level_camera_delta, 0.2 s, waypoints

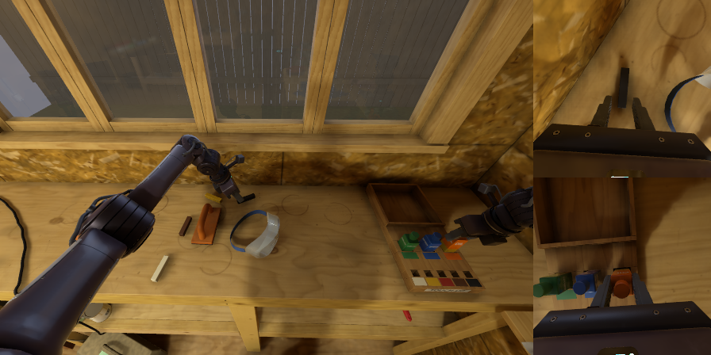R 566 557 330, 0 97 25, 100 0 -2, 32. L -110 605 541, 34 93 16, 44 0 -90, 34. Base. Head 0 43. Camera 1646, 0 69 73, 100 0 0

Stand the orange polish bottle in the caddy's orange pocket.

R499507499500500500495 L501511501500500500500 B500500500
